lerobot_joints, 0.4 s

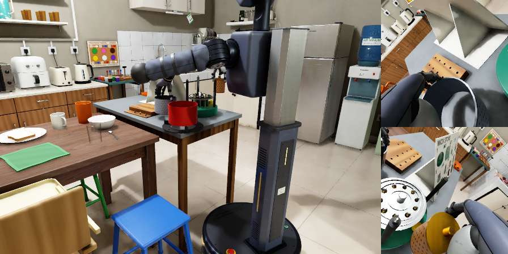R joints 95 47 -94 121 -120 69 -117, 511 -113 1016, 0 -1 -100, 95 31 0, 70, tips 15 5 125, 24 90 125, 7 89 125, -10 42 56, -22 42 51. L joints 62 58 -71 113 43 -71 60, 552 247 925, 0 1 -100, -100 -4 0, 96, tips 15 24 117, 22 -119 117, 4 -120 118, -13 -116 117, -28 -109 99. Torso joints 701. Base. Camera -848 843 1248, 83 -45 -32, -48 -88 0
{"right_j1.pos": 95.2, "right_j2.pos": 46.6, "right_j3.pos": -94.2, "right_j4.pos": 120.8, "right_j5.pos": -119.8, "right_j6.pos": 68.7, "right_j7.pos": -117.5, "right_grip.pos": 73, "right_thumb_x.pos": 14.8, "right_thumb_y.pos": 4.6, "right_thumb_z.pos": 124.6, "right_index_x.pos": 23.7, "right_index_y.pos": 90.1, "right_index_z.pos": 125.1, "right_middle_x.pos": 6.6, "right_middle_y.pos": 89.1, "right_middle_z.pos": 125.2, "right_ring_x.pos": -10.5, "right_ring_y.pos": 42.0, "right_ring_z.pos": 56.1, "right_little_x.pos": -22.0, "right_little_y.pos": 41.8, "right_little_z.pos": 51.3, "left_j1.pos": 62.5, "left_j2.pos": 57.6, "left_j3.pos": -71.2, "left_j4.pos": 113.4, "left_j5.pos": 42.9, "left_j6.pos": -71.2, "left_j7.pos": 60.4, "left_grip.pos": 100, "left_thumb_x.pos": 14.7, "left_thumb_y.pos": 24.3, "left_thumb_z.pos": 116.7, "left_index_x.pos": 21.5, "left_index_y.pos": -118.9, "left_index_z.pos": 116.7, "left_middle_x.pos": 4.1, "left_middle_y.pos": -119.6, "left_middle_z.pos": 118.2, "left_ring_x.pos": -12.5, "left_ring_y.pos": -115.6, "left_ring_z.pos": 116.8, "left_little_x.pos": -28.1, "left_little_y.pos": -108.8, "left_little_z.pos": 99.3, "t1.pos": 701.2, "forward.pos": 0.0, "left.pos": 0.0, "turn_left.pos": 0.0}

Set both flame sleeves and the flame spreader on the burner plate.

{"right_j1.pos": 97.9, "right_j2.pos": 32.5, "right_j3.pos": -91.9, "right_j4.pos": 110.2, "right_j5.pos": -117.0, "right_j6.pos": 73.0, "right_j7.pos": -115.8, "right_grip.pos": 57, "right_thumb_x.pos": 15.2, "right_thumb_y.pos": 22.7, "right_thumb_z.pos": 123.6, "right_index_x.pos": 22.9, "right_index_y.pos": 82.8, "right_index_z.pos": 125.5, "right_middle_x.pos": 6.6, "right_middle_y.pos": 79.4, "right_middle_z.pos": 124.2, "right_ring_x.pos": -10.7, "right_ring_y.pos": 42.3, "right_ring_z.pos": 55.8, "right_little_x.pos": -21.6, "right_little_y.pos": 41.7, "right_little_z.pos": 51.2, "left_j1.pos": 62.5, "left_j2.pos": 57.7, "left_j3.pos": -71.2, "left_j4.pos": 113.5, "left_j5.pos": 42.9, "left_j6.pos": -71.2, "left_j7.pos": 60.5, "left_grip.pos": 100, "left_thumb_x.pos": 10.8, "left_thumb_y.pos": 19.2, "left_thumb_z.pos": 117.7, "left_index_x.pos": 20.9, "left_index_y.pos": -107.1, "left_index_z.pos": 121.5, "left_middle_x.pos": 4.5, "left_middle_y.pos": -110.6, "left_middle_z.pos": 120.9, "left_ring_x.pos": -11.5, "left_ring_y.pos": -108.7, "left_ring_z.pos": 118.9, "left_little_x.pos": -28.1, "left_little_y.pos": -108.8, "left_little_z.pos": 99.5, "t1.pos": 700.9, "forward.pos": 0.0, "left.pos": 0.0, "turn_left.pos": 0.0}
